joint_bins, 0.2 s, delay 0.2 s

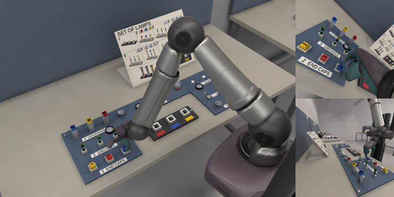R joints -17 52 24 110 -108 42 137, 486 228 48, 0 0 -100, 99 -17 0, 18, tips 15 24 125, 15 70 125, 6 44 74, -10 40 66, -21 39 59. Torso joints 806. Camera -89 574 962, 55 -46 -70, -67 -75 -3

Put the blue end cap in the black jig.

127 134 127 126 122 129 133 43 128 130 128 127 125 128 128 128 128 128 128 128 128 128 128 128
